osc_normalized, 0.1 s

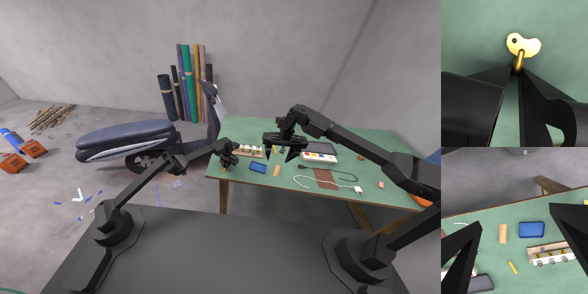R 307 -169 1091, -1 2 -100, 4 100 2, 66. L 478 44 812, 1 0 -100, 54 84 0, 7. Camera -124 10 1514, 74 8 -66, 11 -99 0

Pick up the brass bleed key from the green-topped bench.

[0.014, 0.016, -0.020, 0.045, -0.003, 0.085, -1.00, -0.001, 0.002, 0.002, 0.004, 0.001, -0.001, 0.91]
